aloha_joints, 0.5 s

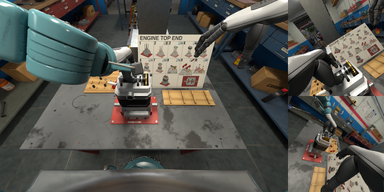R joints 124 67 -79 117 115 -76 -4, 432 -216 329, 0 0 -100, 50 87 0, 96, tips 16 -12 123, 21 105 124, 4 106 126. L joints 144 29 -111 139 63 -67 123, 435 37 260, 16 -26 -95, -98 2 -17, 16, tips 16 -26 123, 16 -71 126, 6 -43 72. Torso joints 213. Base. Head 0 55. Camera 181 0 495, 57 0 -82, 0 -100 0
[2.514, 0.513, -1.932, 2.429, 1.099, -1.172, 2.138, 0.17, 0.016, -0.026, 0.123, 0.016, -0.071, 0.126, 0.006, -0.043, 0.072, 2.156, 1.172, -1.380, 2.047, 2.015, -1.322, -0.072, 1.00, 0.016, -0.012, 0.123, 0.021, 0.105, 0.124, 0.004, 0.106, 0.126, 0.213, 0.000, 0.000, 0.000, 0.001, 0.959]

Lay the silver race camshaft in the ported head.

[2.547, 0.522, -1.914, 2.418, 1.157, -1.161, 2.103, 0.34, 0.014, -0.009, 0.125, 0.016, -0.071, 0.126, 0.006, -0.043, 0.074, 2.156, 1.172, -1.379, 2.046, 2.015, -1.323, -0.073, 1.00, 0.016, -0.013, 0.123, 0.021, 0.106, 0.124, 0.004, 0.107, 0.126, 0.213, 0.000, 0.000, 0.000, -0.001, 0.960]
